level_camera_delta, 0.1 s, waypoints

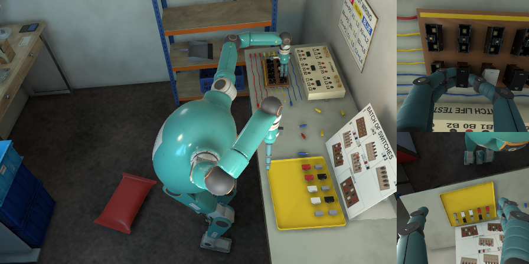R 148 1035 812, 0 100 0, 18 0 98, 126, tips 0 -75 146, 12 74 147, -12 74 147. L 352 1321 1618, 1 100 -3, 7 3 100, 16, tips 0 16 144, 12 -17 145, -12 -17 146. Base. Camera 2188, -9 74 67, 99 12 0

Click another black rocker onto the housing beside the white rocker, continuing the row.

R502500502500500500500 L501499500500500500486t500472485i500523490m500524489 B500500500
